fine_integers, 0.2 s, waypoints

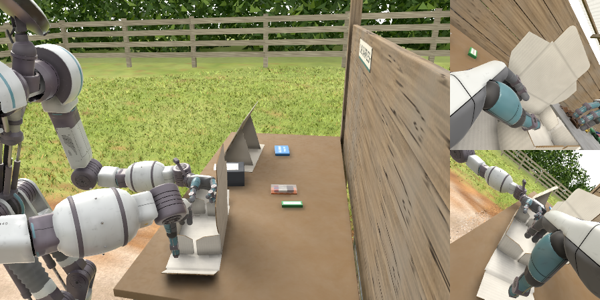R 601 -205 127, 2 21 -98, 1 98 21, 109, tips 21 -7 153, 30 122 154, 5 123 154. L 615 118 84, 7 -98 -17, -99 -4 -16, 46, tips 29 -19 157, 30 -81 152, 9 -90 153. Base. Camera 864 -1166 758, -11 93 -34, 99 11 -3
60128,-20464,12677,150,31045,3356,10940,2114,-697,15322,3026,12243,15432,537,12323,15450,61518,11811,8442,13112,-14301,12747,4611,2909,-1894,15744,2977,-8061,15243,917,-9029,15295,0,0,0

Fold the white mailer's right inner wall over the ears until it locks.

61937,-24802,11163,-278,31132,3893,10957,2120,-631,15327,3022,12187,15435,535,12302,15450,61579,11757,7298,13173,-14123,12594,4780,2193,-1552,15739,2979,-8039,15237,618,-8845,15228,18,-6,-1
